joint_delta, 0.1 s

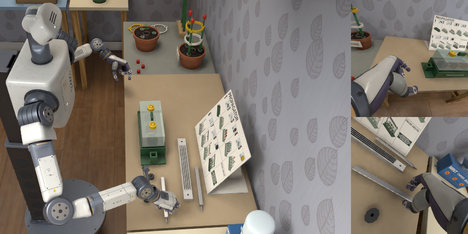R joints 24 50 -41 96 38 -50 31, 558 -288 817, -1 7 -100, 99 12 0, 36, tips 15 23 124, 24 73 125, 6 74 125, -10 40 66, -21 39 59. L joints -38 19 52 118 87 -69 0, 299 421 921, 24 -66 -71, -94 -34 0, 33, tips 15 -14 124, 15 -80 125, 6 -44 75, -10 -40 66, -21 -39 60. Torso joints 758. Camera 522 -1214 2295, 3 71 -71, 100 2 7

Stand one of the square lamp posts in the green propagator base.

R500496499503498500501506t500496500i500502500m501501500r500500500l500500500 L500500500501500500500499t500500500i500500500m500500500r500500500l499500499
